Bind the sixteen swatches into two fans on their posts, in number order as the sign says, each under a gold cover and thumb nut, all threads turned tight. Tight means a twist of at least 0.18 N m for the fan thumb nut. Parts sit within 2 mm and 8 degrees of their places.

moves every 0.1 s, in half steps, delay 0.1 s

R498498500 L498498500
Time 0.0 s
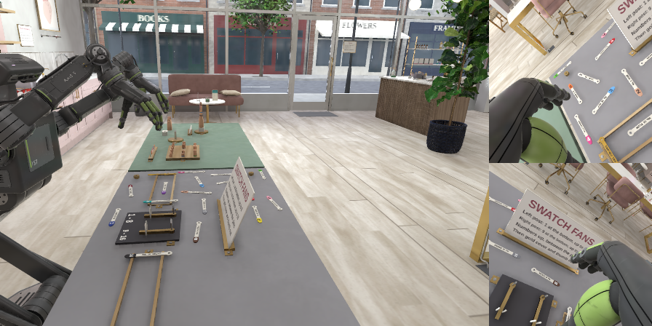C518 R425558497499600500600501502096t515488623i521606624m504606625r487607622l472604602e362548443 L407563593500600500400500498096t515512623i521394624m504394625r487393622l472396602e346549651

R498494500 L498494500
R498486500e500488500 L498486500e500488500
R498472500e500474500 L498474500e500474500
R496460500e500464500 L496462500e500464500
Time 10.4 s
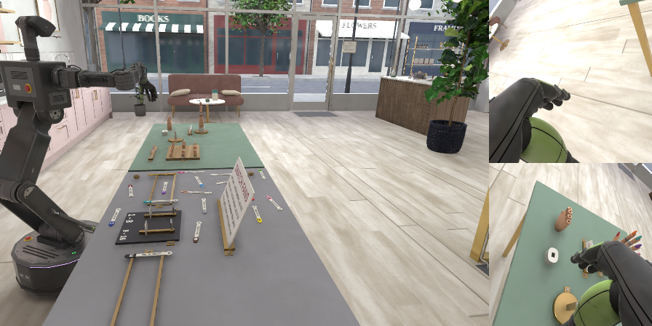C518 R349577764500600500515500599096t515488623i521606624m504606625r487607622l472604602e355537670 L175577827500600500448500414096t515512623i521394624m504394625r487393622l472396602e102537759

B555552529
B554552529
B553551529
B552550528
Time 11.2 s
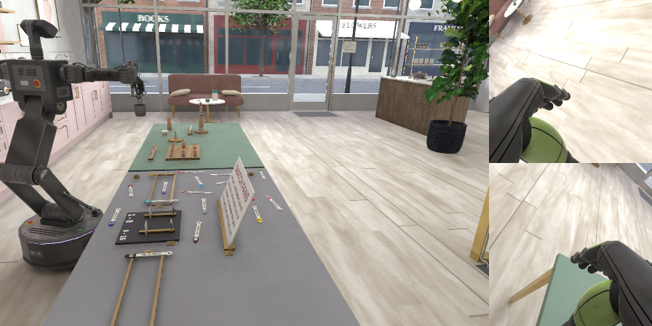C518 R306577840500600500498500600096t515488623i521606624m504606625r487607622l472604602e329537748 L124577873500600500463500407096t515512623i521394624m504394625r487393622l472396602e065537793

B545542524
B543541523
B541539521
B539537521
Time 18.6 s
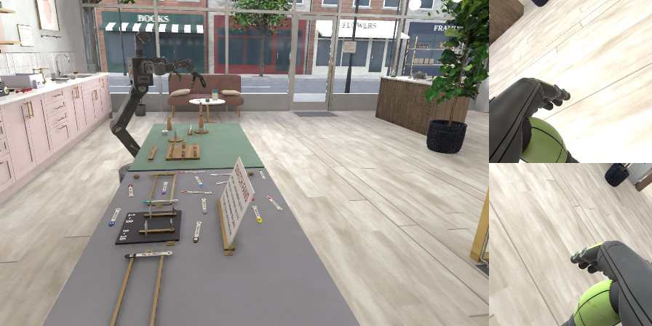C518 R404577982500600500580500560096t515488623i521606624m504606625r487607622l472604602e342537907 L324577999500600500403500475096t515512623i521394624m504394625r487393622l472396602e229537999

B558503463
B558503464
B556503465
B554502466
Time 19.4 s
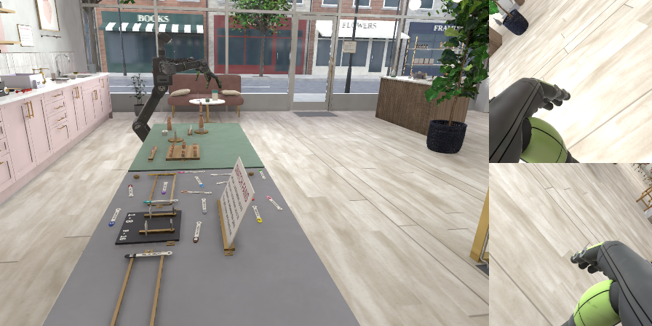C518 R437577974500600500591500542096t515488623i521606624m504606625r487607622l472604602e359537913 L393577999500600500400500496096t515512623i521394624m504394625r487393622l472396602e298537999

B544503472
B542503473
B541502474
B538502476
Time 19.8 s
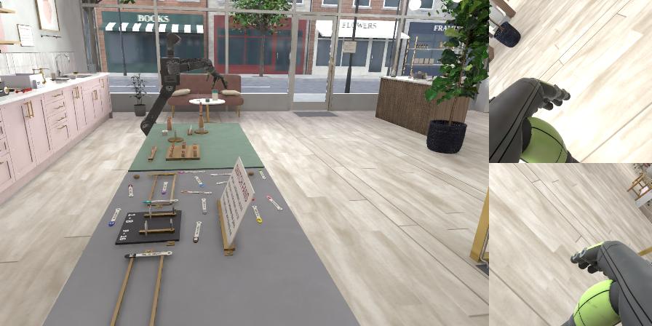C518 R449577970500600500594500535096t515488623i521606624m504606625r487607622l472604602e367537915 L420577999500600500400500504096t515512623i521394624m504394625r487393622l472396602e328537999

B535502478
B533502480
B531502481
B528502482
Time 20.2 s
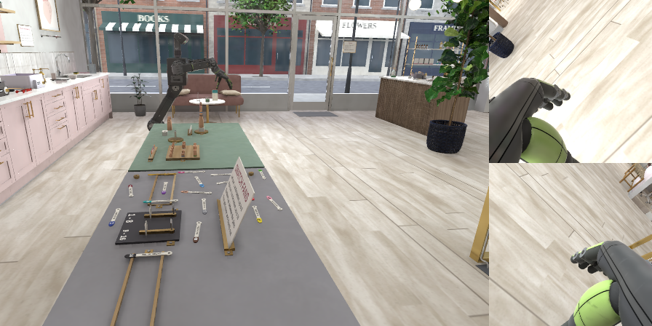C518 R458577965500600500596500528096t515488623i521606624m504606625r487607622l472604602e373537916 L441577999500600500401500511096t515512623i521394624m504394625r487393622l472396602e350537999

B525502484
B522502486
B520501488
B517501489
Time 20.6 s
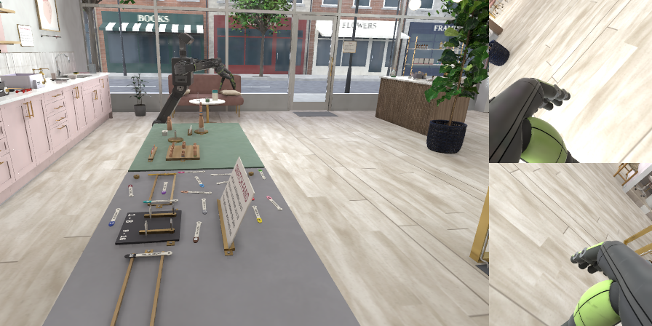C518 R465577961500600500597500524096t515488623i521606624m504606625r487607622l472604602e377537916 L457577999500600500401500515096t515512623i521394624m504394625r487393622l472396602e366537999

B515501491
B511501493
B509501494
B506501496
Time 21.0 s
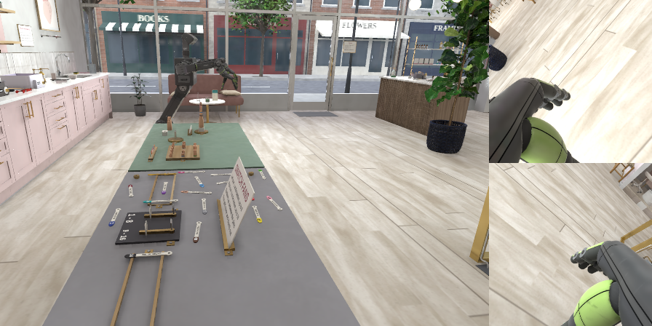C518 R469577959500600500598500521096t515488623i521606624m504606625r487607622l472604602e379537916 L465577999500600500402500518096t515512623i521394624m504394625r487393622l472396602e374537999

hold
hold
hold
hold
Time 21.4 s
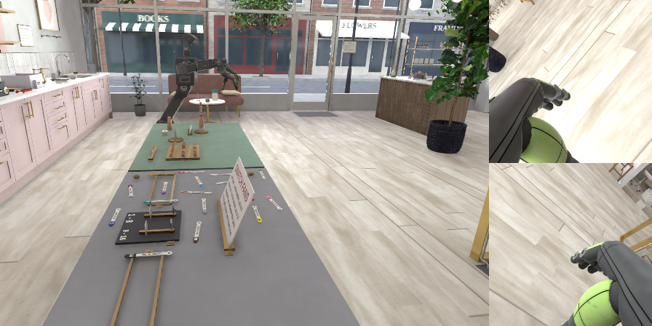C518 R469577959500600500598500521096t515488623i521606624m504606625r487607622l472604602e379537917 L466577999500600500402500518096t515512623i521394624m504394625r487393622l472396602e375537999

hold
hold
hold
B502500499
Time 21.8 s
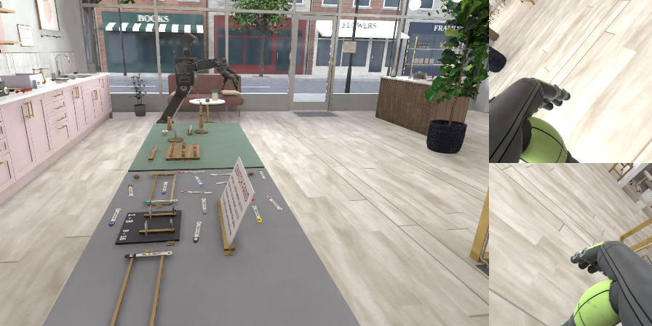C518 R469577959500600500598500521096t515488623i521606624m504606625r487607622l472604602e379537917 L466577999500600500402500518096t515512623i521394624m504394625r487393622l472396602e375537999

B505501497
R498498500 L498498500 B508501495
B511502493
B514502492
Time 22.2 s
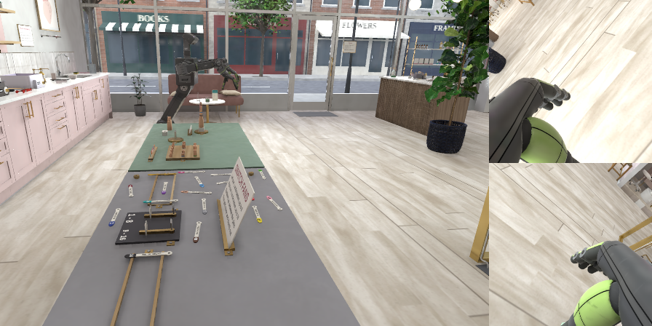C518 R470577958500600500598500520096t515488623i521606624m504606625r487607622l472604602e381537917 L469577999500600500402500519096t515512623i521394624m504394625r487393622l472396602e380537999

B517502490
B519503489
B521503487
B524503486
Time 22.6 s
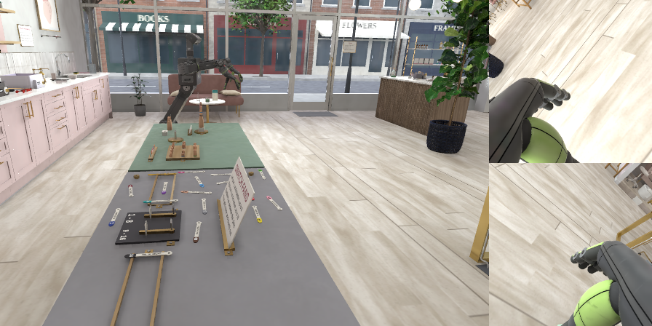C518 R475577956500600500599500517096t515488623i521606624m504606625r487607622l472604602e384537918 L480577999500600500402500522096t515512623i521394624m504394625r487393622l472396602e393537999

B526504484
B529505483
B532505481
B534504479
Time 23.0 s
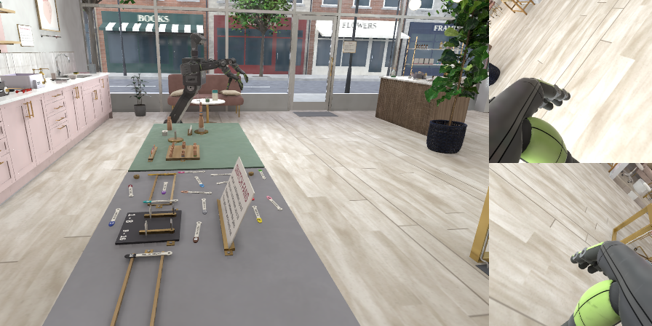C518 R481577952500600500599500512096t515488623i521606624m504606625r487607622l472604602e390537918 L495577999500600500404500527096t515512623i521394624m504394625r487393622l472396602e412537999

B536504478
B539505476
B541506476
B544506474
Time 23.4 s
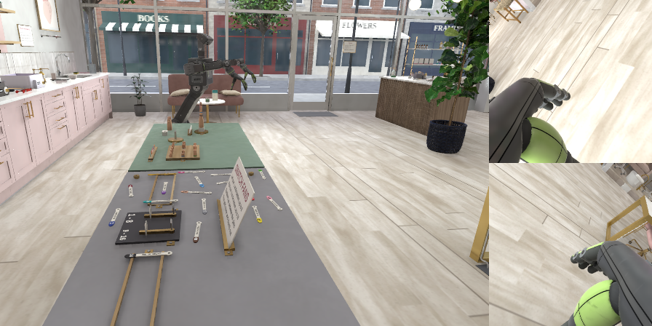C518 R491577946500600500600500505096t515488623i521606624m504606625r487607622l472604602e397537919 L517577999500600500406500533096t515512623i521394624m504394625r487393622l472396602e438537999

B546506473
B548506471
B550506470
B551506469
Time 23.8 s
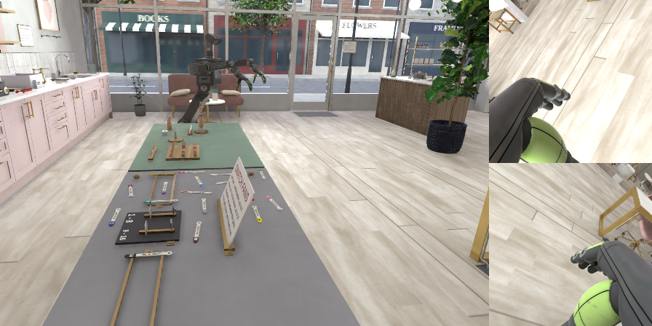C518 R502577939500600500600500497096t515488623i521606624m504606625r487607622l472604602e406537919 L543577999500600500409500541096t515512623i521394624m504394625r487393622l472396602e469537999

B553507468
B555507467
B557507466
B558507465
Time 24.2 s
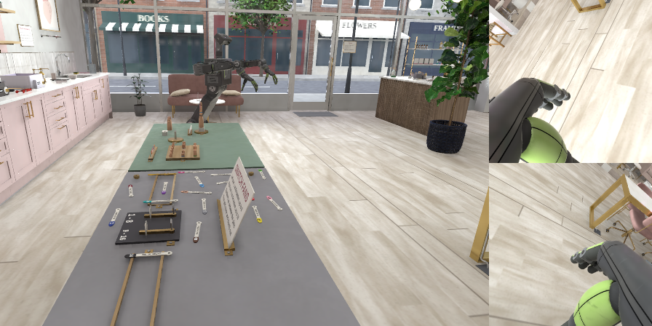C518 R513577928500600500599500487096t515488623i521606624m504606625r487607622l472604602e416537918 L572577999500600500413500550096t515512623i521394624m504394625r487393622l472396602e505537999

B559507464
B560507464
B562508463
B563508462
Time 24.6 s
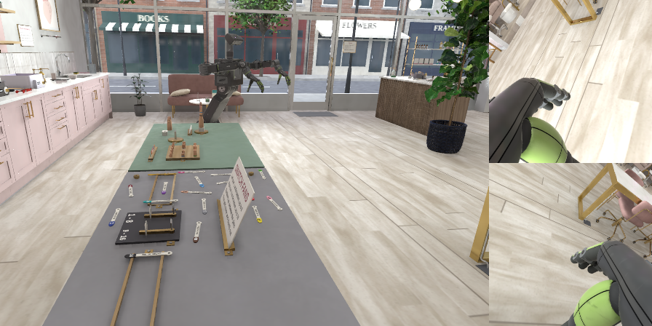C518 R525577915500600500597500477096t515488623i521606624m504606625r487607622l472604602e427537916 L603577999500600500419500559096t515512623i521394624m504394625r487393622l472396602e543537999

B565508461
B566508461
B566508461
B566507460
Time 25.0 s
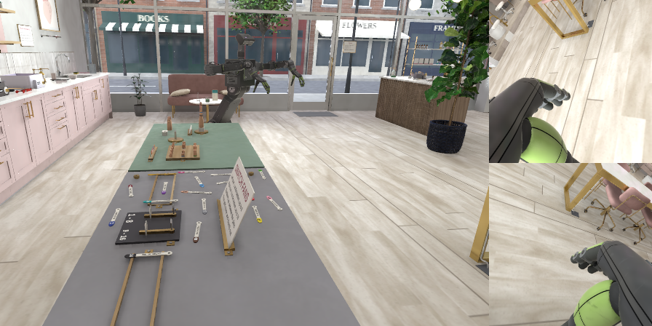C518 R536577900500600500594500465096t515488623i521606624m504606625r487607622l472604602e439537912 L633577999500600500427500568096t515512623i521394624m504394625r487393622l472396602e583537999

B568507459
B568508459
B568508459
B567508460
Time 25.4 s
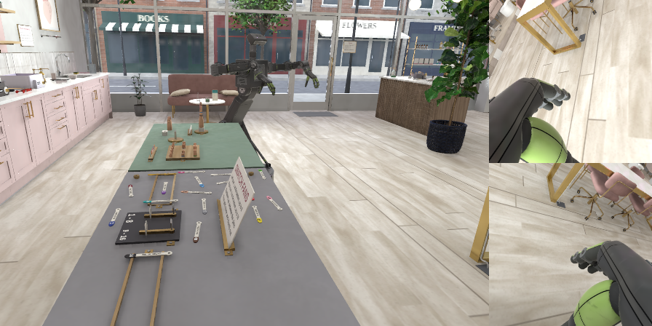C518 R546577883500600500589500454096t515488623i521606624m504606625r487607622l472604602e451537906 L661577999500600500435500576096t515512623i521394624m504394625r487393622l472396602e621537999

B568508459
B568508459
B568508459
B568508459
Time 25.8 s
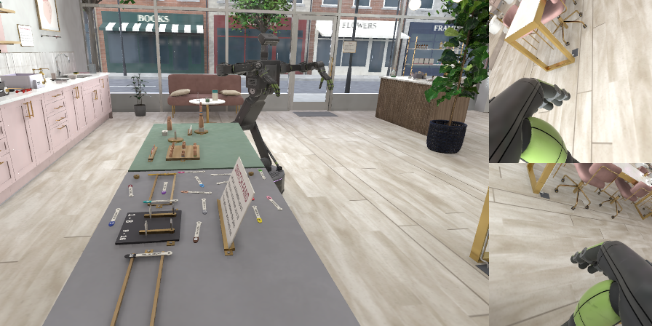C518 R553577865500600500583500444096t515488623i521606624m504606625r487607622l472604602e462537900 L685577994500600500445500584096t515512623i521394624m504394625r487393622l472396602e656537999

B568508459
B568508460
B567508460
B566508461
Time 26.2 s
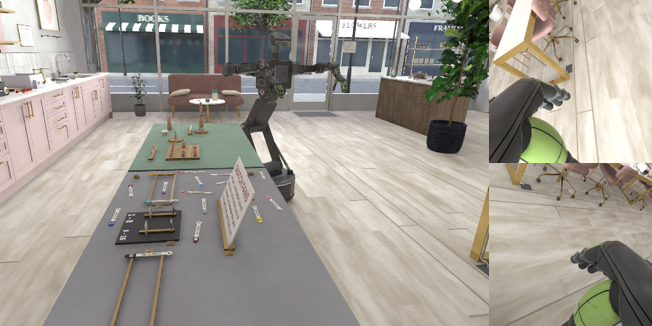C518 R559577846500600500575500434096t515488623i521606624m504606625r487607622l472604602e472537891 L706577958500600500456500590096t515512623i521394624m504394625r487393622l472396602e687537999

B565508461
B564508461
B564507461
B562507463
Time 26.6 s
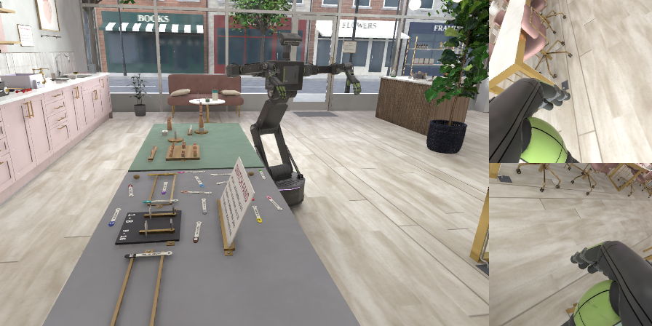C518 R561577827500600500567500426096t515488623i521606624m504606625r487607622l472604602e481537883 L720577922500600500467500594096t515512623i521394624m504394625r487393622l472396602e713537999

B561507464
B560508464
B558507465
B557507465
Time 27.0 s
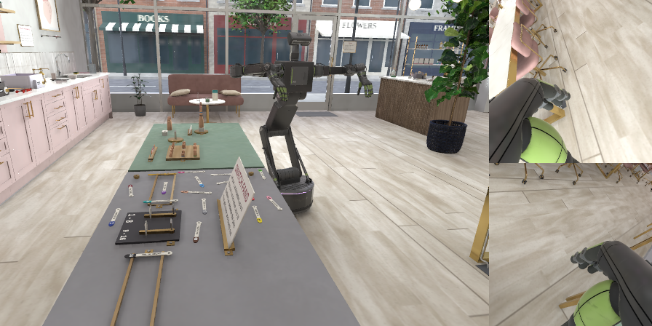C518 R562577809500600500558500419096t515488623i521606624m504606625r487607622l472604602e488537874 L730577886500600500477500597096t515512623i521394624m504394625r487393622l472396602e733537981

B555507467
B553507468
B552506469
B550506470
